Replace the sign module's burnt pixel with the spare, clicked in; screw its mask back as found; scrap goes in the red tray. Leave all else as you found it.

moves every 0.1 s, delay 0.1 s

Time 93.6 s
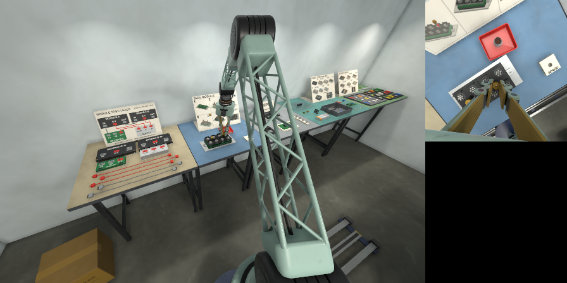C538 R525663491500600500593500463019e532508397

R500502500500541500500
R500502500500541500500
R500502500500542500500
R500502500500542500500
R500502500501542500500
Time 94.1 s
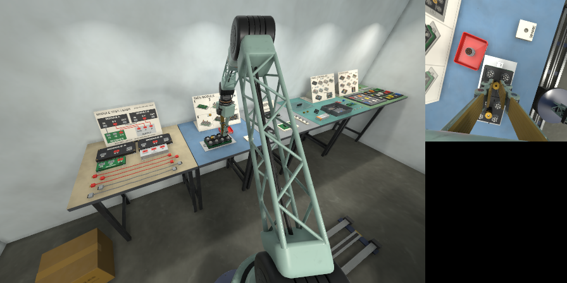C538 R525663491500600500543500410018e532508397

R500502500500542500500
R500502500500542500500
R500502500500542500500
R500501500501542500500
R500501500501542500500
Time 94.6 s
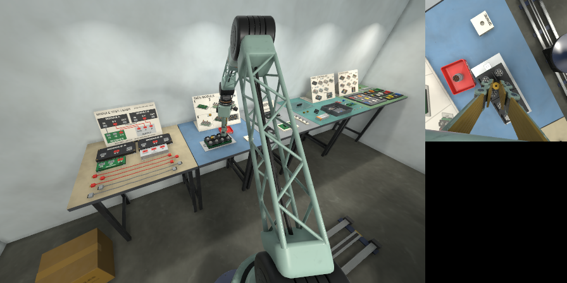C538 R525663491500600500469500405019e532508397

R500501500500541500500
R500501500500541500500
R500500500500540500500
R500500500501528500500
R500500500500512500500
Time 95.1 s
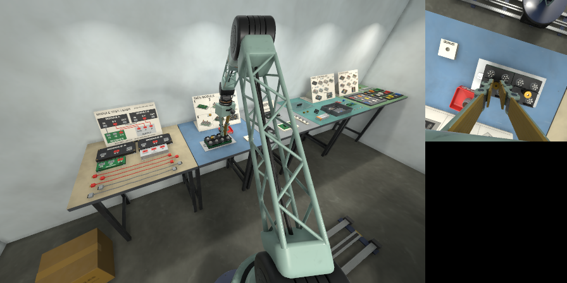C538 R525663491500600500413500451018e532508397

hold
hold
R500500500500500500510
hold
hold
hold
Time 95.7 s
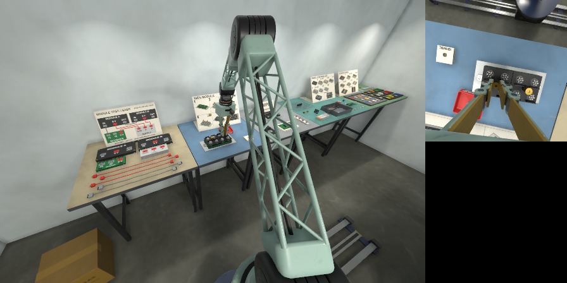C538 R525663491500600500411500455019e532508397

R500500500500498500500
R500500500500486500500
R500500500500470500500
R500500500500461500500
R500500500500459500500
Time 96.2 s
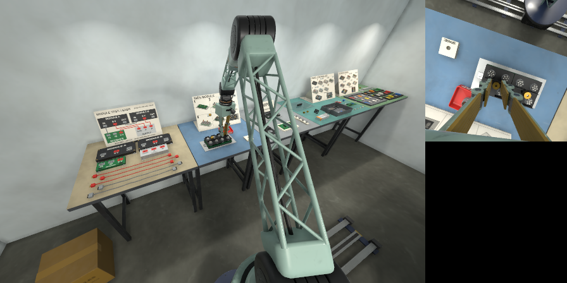C538 R525663491500600500422500438029e532508397

R500500500500459500500
R500500500500459500500
R500500500500459500500
R500500500500459500500
R500500500500459500500
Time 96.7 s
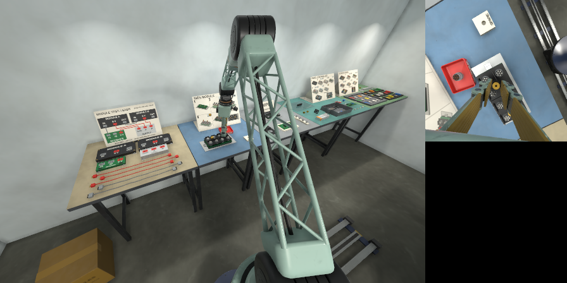C538 R525663491500600500486500401029e532508397

R500500500500459500500
R500500500500459500500
R500500500500459500500
R500500500500459500500
R500500500500459500500
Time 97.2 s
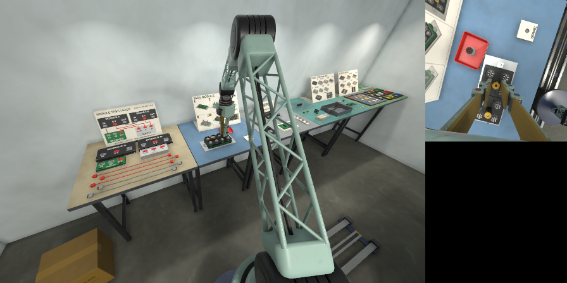C538 R525663491500600500558500418029e532508396

R500500500500459500500
R500500500500459500500
R500500500500459500500
R500500500500459500500
R500500501500459500500
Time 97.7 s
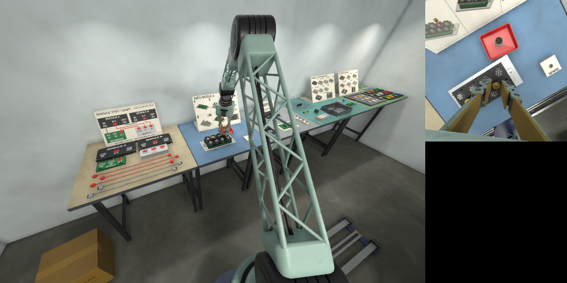C538 R525663491500600500598500480029e532508396

R500500501500459500500
R500500500500459500500
R500500499500459500500
R500500500500459500500
R500500500500459500500
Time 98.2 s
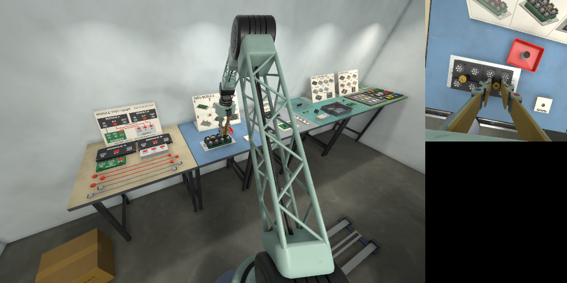C538 R525663491500600500585500553029e533508396

R500500500500459500500
R500500500500459500500
R500500500500459500500
R500500500500459500500
R500500500500459500500
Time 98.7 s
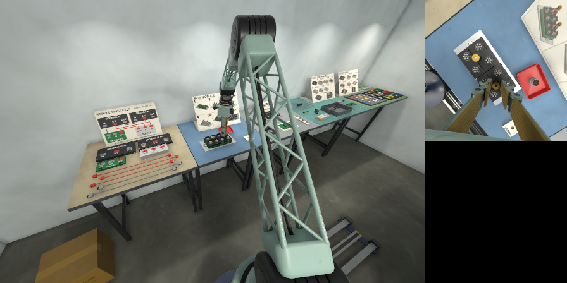C538 R525663491500600500526500597029e533508397

R500500500500459500500
R500500500500459500500
R500500500500459500500
R500500500500459500500
R500501500500459500500
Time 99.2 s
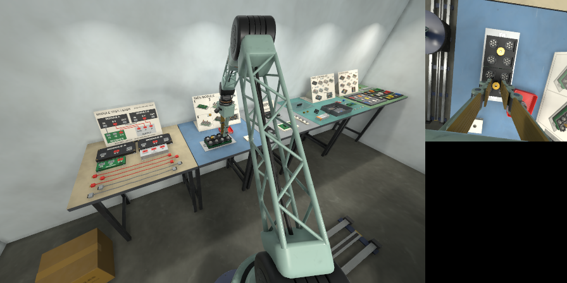C538 R525663491500600500453500588029e532508397

R500500500500459500500
R500500500500459500500
R500500499500466500500
R500500500500482500500
R500500500
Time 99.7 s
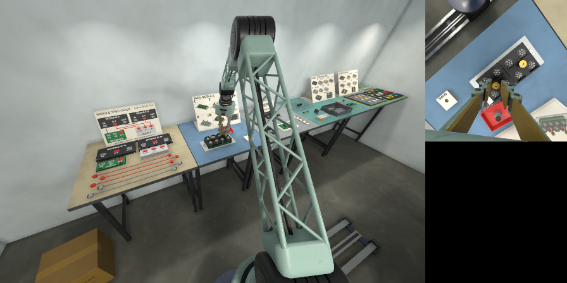C538 R525663491500600500406500535029e532508397

hold
hold
R500500500500500500471
hold
hold
hold
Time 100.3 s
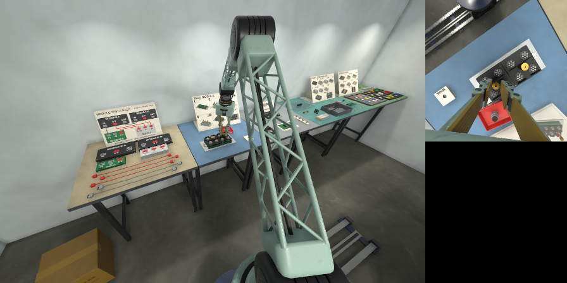C538 R525663491500600500405500531022e532508397

hold
hold
R500500500500508500500
R500500500500524500500
R500500500501536500500
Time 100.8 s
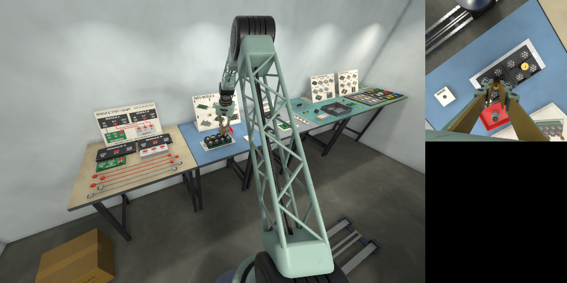C538 R525663491500600500406500535018e532508397

R500500500501541500500
R500500500500541500500
R500500500500541500500
R500500500500541500500
R500500500500541500500
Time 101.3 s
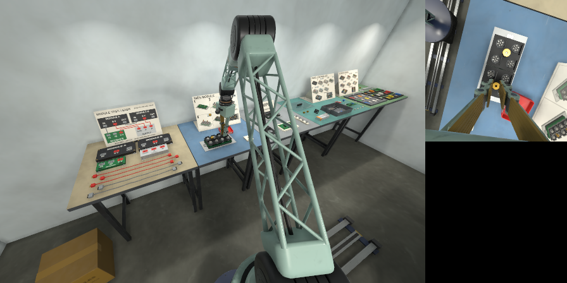C538 R525663491500600500452500587018e532508396

R500500500500541501500
R500500500500541500500
R500500500500541500500
R500500500500541500500
R500500500500541501500
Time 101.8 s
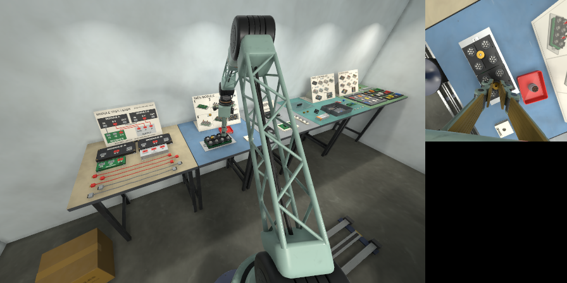C538 R525663491501600500524500597018e532508396

R500500500500541500500
R500500500500541500500
R500500500500541500500
R500500500500541500500
R500500500500541500500
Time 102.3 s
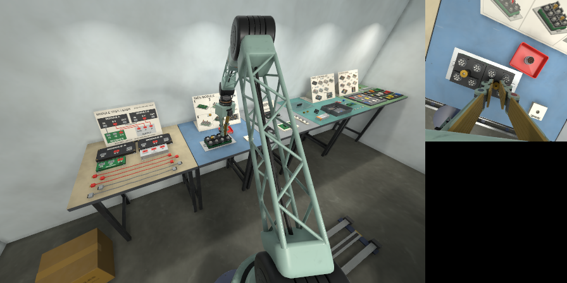C538 R525664491500600500584500554018e532508397

R500500500500541500500
R500500500500542500500
R500500500500542500500
R500500500500541500500
R500500500500541500500
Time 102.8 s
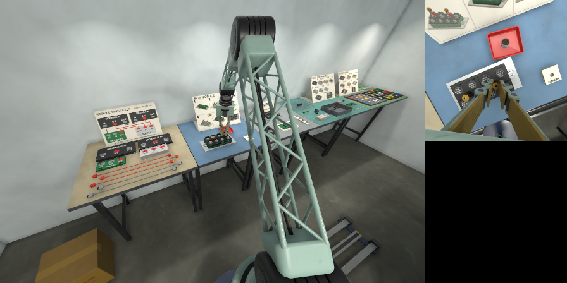C538 R525664491500600500598500481018e532508397

R500500500500541500500
R500500500500541500500
R500500500500541500500
R500500500500541500500
R500500500500541500500
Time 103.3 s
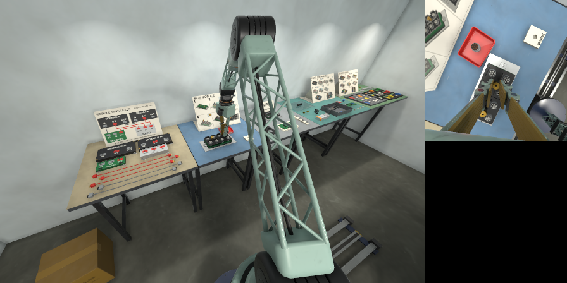C538 R525664491500600500559500419018e532508397

R500500500500541500500
R500500500500541500500
R500500500500541500500
R500500500500541500500
R500500500500541500500
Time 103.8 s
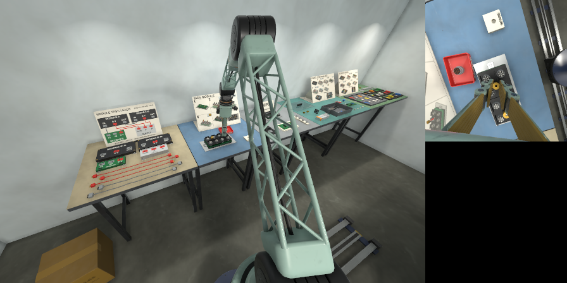C538 R525664491500600500487500401018e533508397

R500500500500541500500
R500500500500541500500
R500500500500541500500
R500500500500539500500
R500500500500525500500
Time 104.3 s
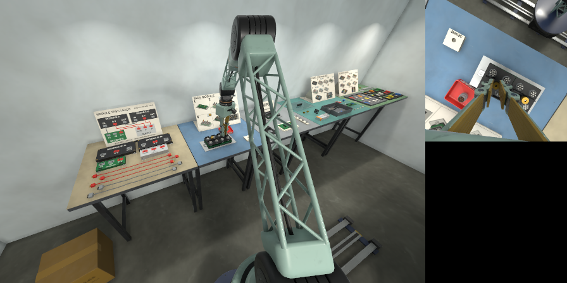C538 R525664491500600500423500436018e533508397

hold
hold
hold
R500500500500500500511
hold
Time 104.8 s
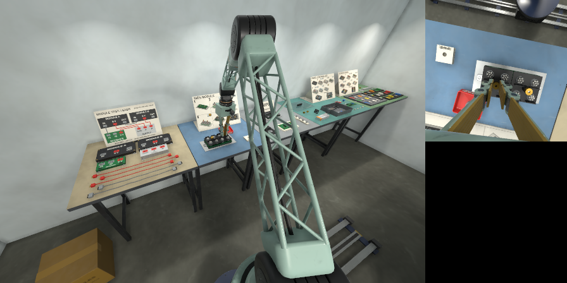C538 R525664491500600500411500455018e533508397

hold
hold
R500500500500491500500
R500500500500475500500
R500500500500463500500
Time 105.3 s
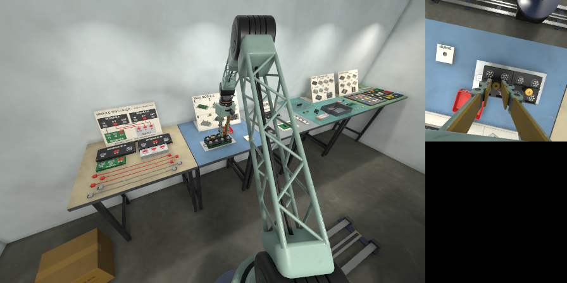C538 R525664491500600500413500451030e533508397

R500500500500459500500
R500500500500458500500
R500500500500459500500
R500500500500459500500
R500500500500459500500
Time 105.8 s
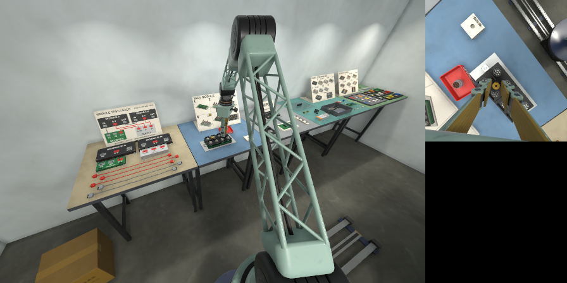C538 R525664491500600500467500406030e533508397

R500500500500459500500
R500500500500459500500
R500500500500459500500
R500500500500459500500
R500500500500459500500
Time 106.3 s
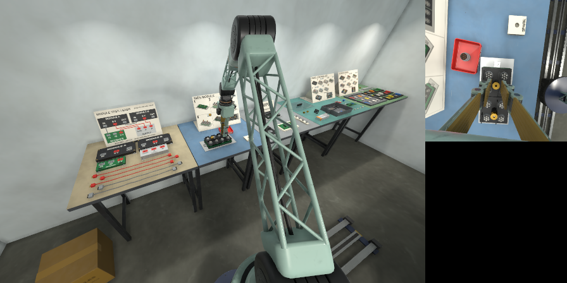C538 R525664491500600500541500409030e533508397

R500500500500459500500
R500500500500459500500
R500500500500459500500
R500500500500459500500
R500500500500459500500
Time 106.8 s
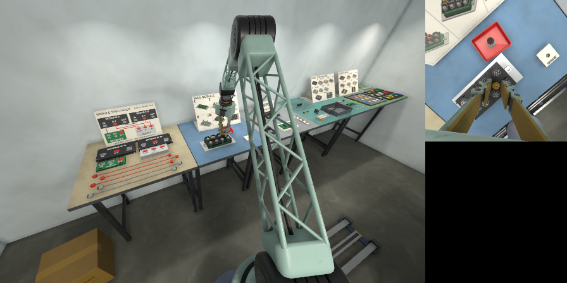C538 R525664491500600500592500461030e533508397

R500500500500459500500
R500500500500459500500
R500500500500459500500
R500500500500459500500
R500500500500459500500
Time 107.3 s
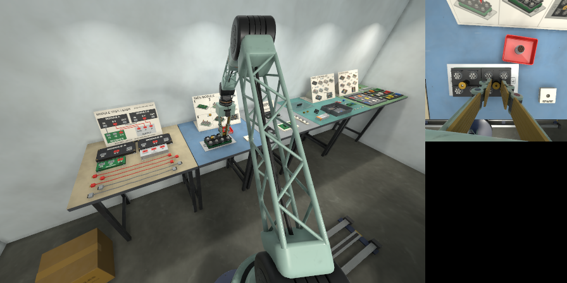C538 R525664491500600500594500535030e532508397

R500500500500459500500
R500500500500459500500
R500500500500459500500
R500500500500459500500
R500500500500459500500
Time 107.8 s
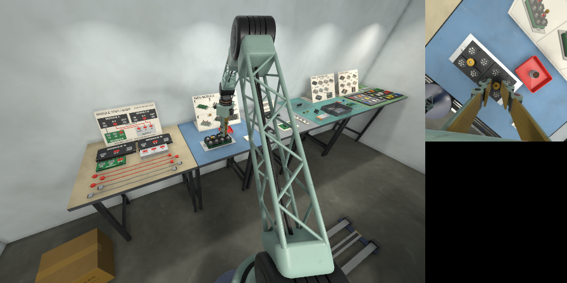C538 R525664491500600500544500590030e532508397

R500500500500459500500
R500500500500459500500
R500500500500459500500
R500500500500459500500
R500500500500459500500
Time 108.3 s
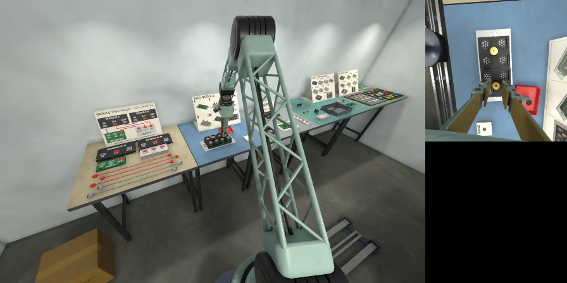C538 R525664491500600500471500596030e532508397

R500500500500459500500
R500500500500459500500
R500500500500459500500
R500500500500462500500
R500500500500477500500
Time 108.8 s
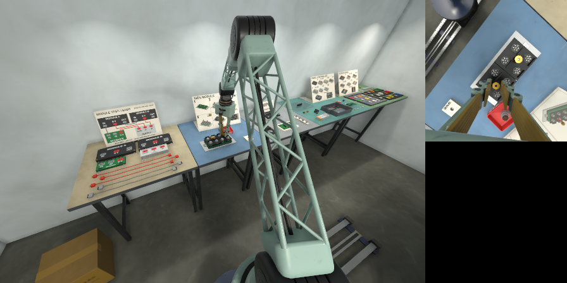C538 R525664491500600500413500550030e532508397

hold
hold
R500500500500500500470
hold
hold
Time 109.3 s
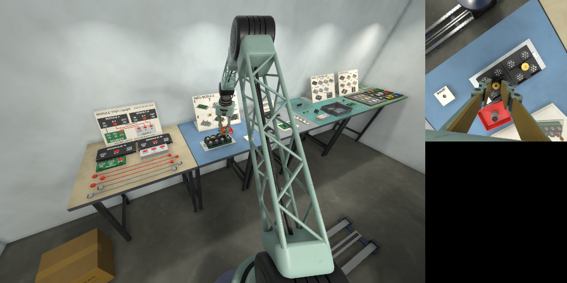C538 R525664491500600500405500530030e532508397

hold
hold
hold
R500500500500501501500
R500500500500511501500
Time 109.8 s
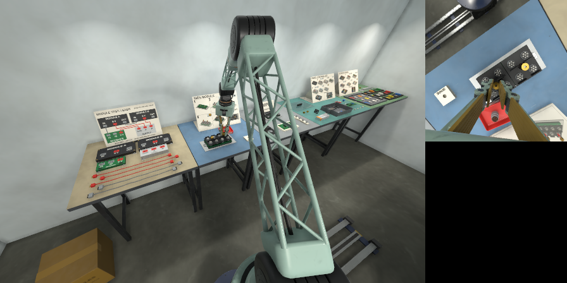C538 R525664491501600500405501531019e532508397

R500500500500527500500
R500500500500538500500
R500500500500541500500
R500500500500541500500
R500500500500541500500
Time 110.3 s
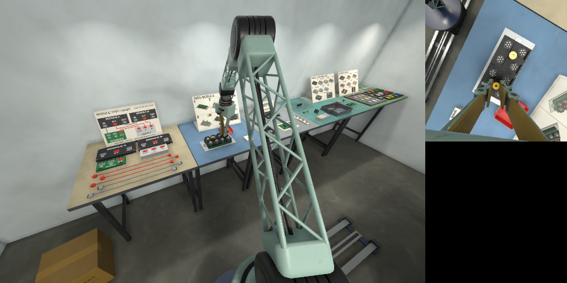C538 R525664491500600500436500576018e532508397

R500500500500541500500
R500500500500541500500
R500500500500541500500
R500500500500541500500
R500500500500541500500
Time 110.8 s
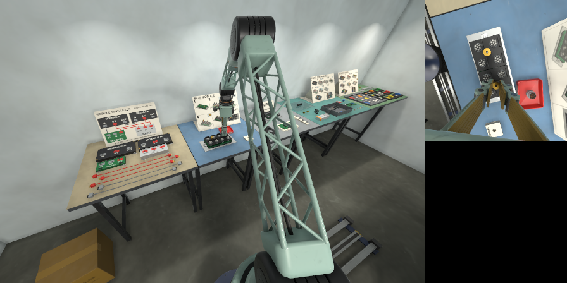C538 R525664491500600500505500600018e532508397

R500500500500541500500
R500500500500541500500
R500500500500541500500
R500500500500541500500
R500500500500541500500
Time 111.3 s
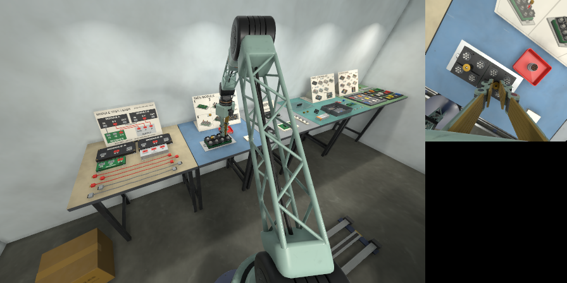C538 R525664491500600500572500569018e532508397

R500500500500541500500
R500500500500542500500
R500500500500542500500
R500500500500541500500
R500500500500541500500
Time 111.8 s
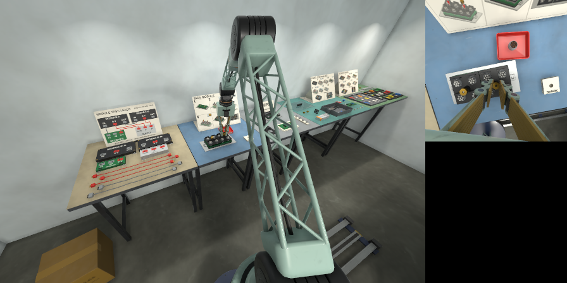C538 R525664491500600500600500501018e533508397

R500500500500541500500
R500500500500541500500
R500500500500541500500
R500500500500541500500
R500500500500541500500
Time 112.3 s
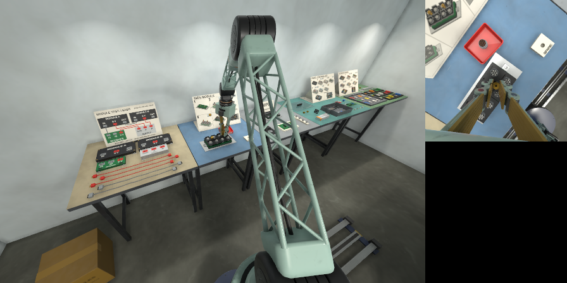C538 R525664491500600500573500432018e533508397

R500500500500541500500
R500500500500541500500
R500500500500541500500
R500500500500541500500
R500500500500541500500
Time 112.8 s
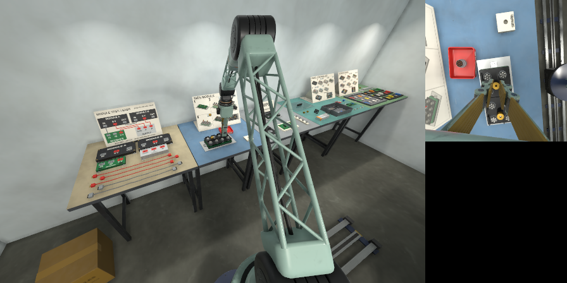C538 R525664491500600500507500400018e532508397

R500500500500541500500
R500500500500541500500
R500500500500541500500
R500500500500542500500
R500500500500542500500
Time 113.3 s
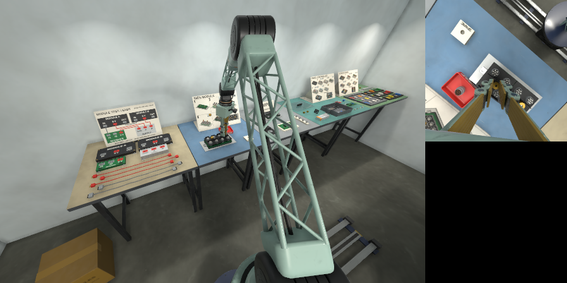C538 R525664491500600500437500422018e532508397

R500500500500536500500
R500500500500521500500
hold
hold
R500500500500500500511
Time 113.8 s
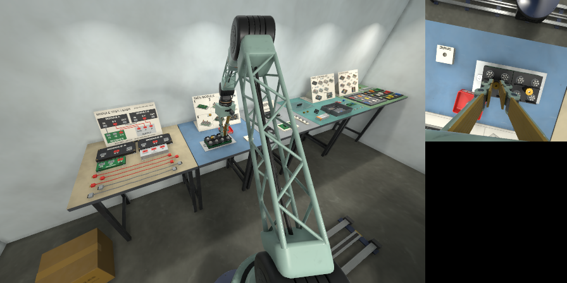C538 R525664491500600500411500455018e532508397

hold
hold
hold
R500500500500499500500
R500500500500488500500
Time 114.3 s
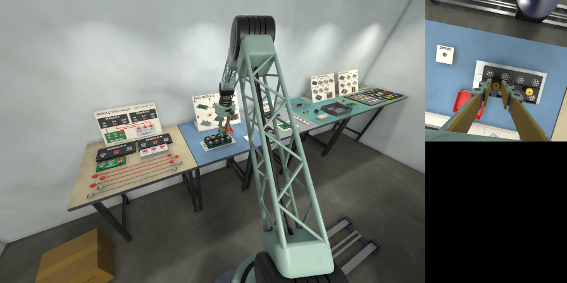C538 R525664491500600500411500455030e532508397

R500500500500472500500
R500500500500461500500
R500500500500458500500
R500500500500459500500
R500500500500459500500
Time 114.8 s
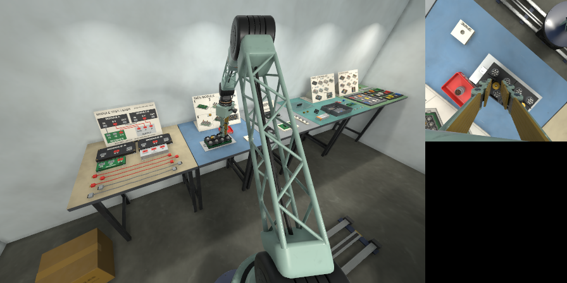C538 R525664491500600500449501414030e532508397

R500500500500459500500
R500500500499459500500
R500500500499459500500
R500500500500459500500
R500500500500459500500
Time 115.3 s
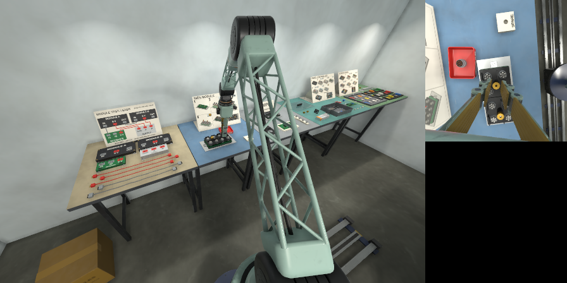C538 R525664491500600500522500402030e532508397

R500500500500459500500
R500501500500459500500
R500500499500459500500
R500499500500459500500
R500500501500459500500
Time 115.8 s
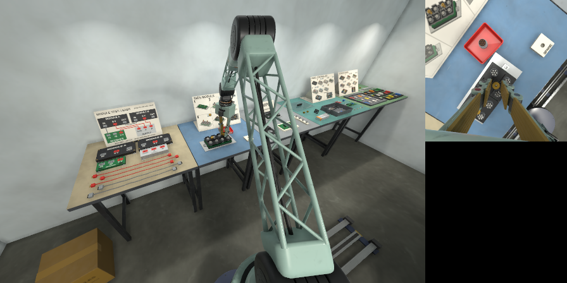C538 R525664491500600500583500444030e532508397

R500500500500459500500
R500500500500459500500
R500500500500459500500
R500500500500459500500
R500500500500459500500
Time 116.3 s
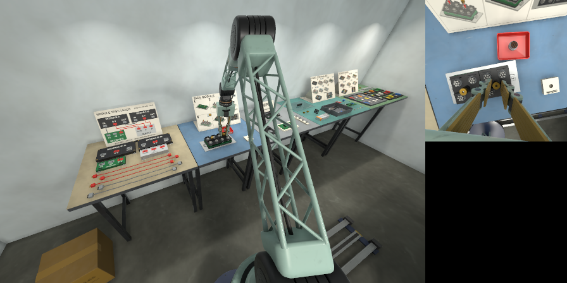C538 R525664491500600500599500516030e532508397

R500500500500459500500
R500500500500459500500
R500500500500459500500
R500500500500459500500
R500500500500459500500
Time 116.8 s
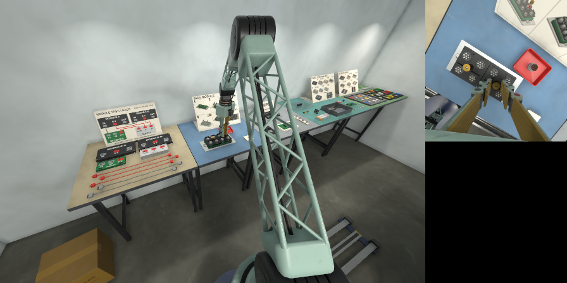C538 R525664491500600500561500579030e532508397

R500500500500459500500
R500500500500459500500
R500500500500459500500
R500500500500459500500
R500500500500459500500
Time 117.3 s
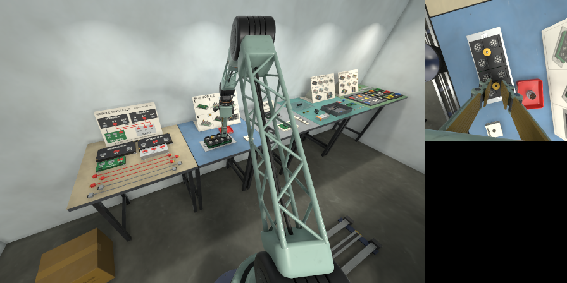C538 R525664491500600500490500599030e532508397

R500500500500459500500
R500501500500459500500
R500500500500459500500
R500500500500459500500
R500500500500459500500
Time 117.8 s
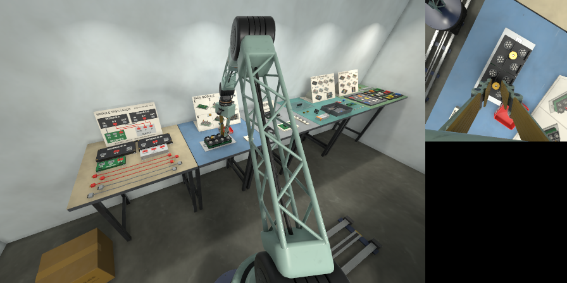C538 R525664491500600500424500565030e532509397

R501500500500465500500
R500500500500481500500
hold
R500500500500500500500
hold
hold
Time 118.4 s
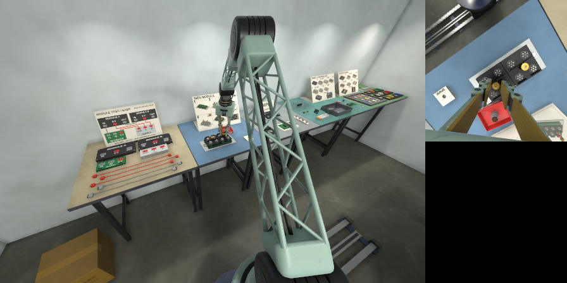C538 R525664491500600500405500531030e532508397

R500500500500500500470
hold
hold
hold
hold
hold
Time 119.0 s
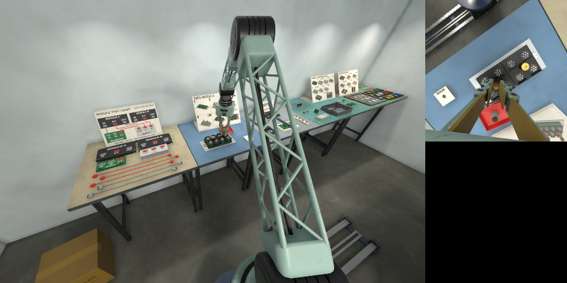C538 R525664491500600500405500531019e532509397

R500500500500507500500
R500500500500522500500
R500500500500535500500
R500500500500540500500
R500500500500541500500
